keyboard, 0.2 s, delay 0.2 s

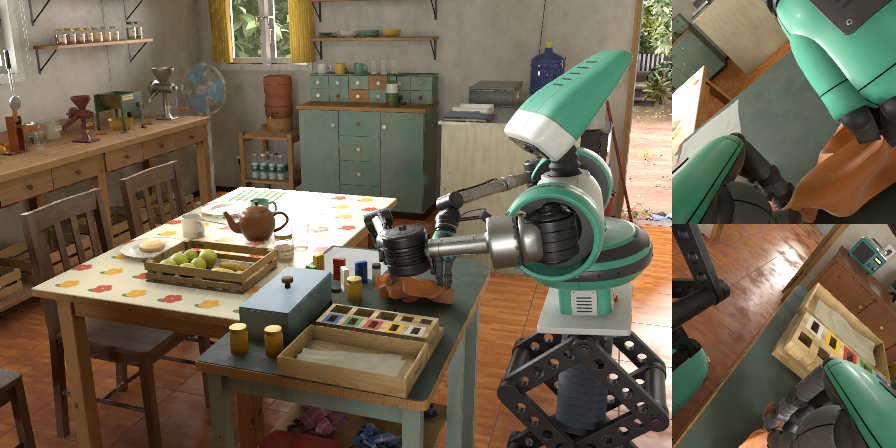R 280 711 1766, 0 100 1, -34 1 -94, 0, tips 14 37 125, 25 48 125, 4 49 126, -11 43 56, -22 42 51. L 149 712 1817, 1 100 0, -36 0 -93, 0, tips 13 -34 126, 22 -49 125, 6 -50 127, -10 -43 56, -22 -42 51. Base. Camera 1594, -1 29 96, 100 2 0

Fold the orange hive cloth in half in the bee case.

R> a7 f6 s17 L> a6 f6 s17 x1
